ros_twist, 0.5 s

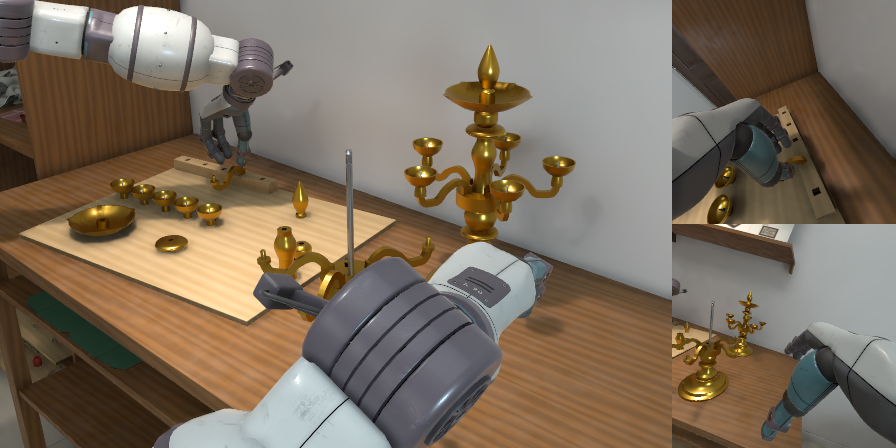R 602 -497 277, 29 43 -86, 88 23 41, 119, tips 21 -14 152, 30 130 154, 6 130 155. L 832 555 85, 12 9 -99, 42 -91 -3, 26, tips 21 -35 153, 33 -81 154, 9 -82 154. Base. Camera 236 -939 664, 44 79 -42, 86 -50 -3

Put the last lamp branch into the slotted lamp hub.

right_twist: {linear: {x: 0.000, y: 0.000, z: 0.000}, angular: {x: 0.00, y: 0.00, z: 0.00}}
right_gripper: {position: 0.119}
right_thumb: {thumb_x: 0.000, thumb_y: 0.000, thumb_z: 0.000}
right_index: {index_x: 0.000, index_y: 0.000, index_z: 0.000}
right_middle: {middle_x: 0.000, middle_y: 0.000, middle_z: 0.000}
left_twist: {linear: {x: 0.005, y: -0.003, z: -0.045}, angular: {x: 0.00, y: 0.00, z: 0.00}}
left_gripper: {position: 0.019}
left_thumb: {thumb_x: 0.000, thumb_y: -0.010, thumb_z: -0.001}
left_index: {index_x: 0.000, index_y: 0.006, index_z: -0.001}
left_middle: {middle_x: 0.000, middle_y: 0.007, middle_z: -0.001}
cmd_vel: {linear: {x: 0.000, y: 0.000}, angular: {z: 0.000}}
